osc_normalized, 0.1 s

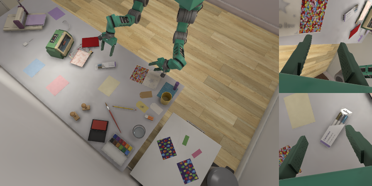R 545 -33 1030, 49 10 -87, 19 -98 0, 80. L 360 291 1006, 30 -66 -69, 29 -63 72, 55. Base. Camera 859 717 2072, -25 -29 -93, -75 66 0

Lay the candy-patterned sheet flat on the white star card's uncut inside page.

[0.000, 0.000, 0.000, 0.000, 0.000, 0.000, -0.54, 0.000, 0.000, 0.000, 0.000, 0.000, 0.000, -0.05, 0.000, 0.000, 0.000]
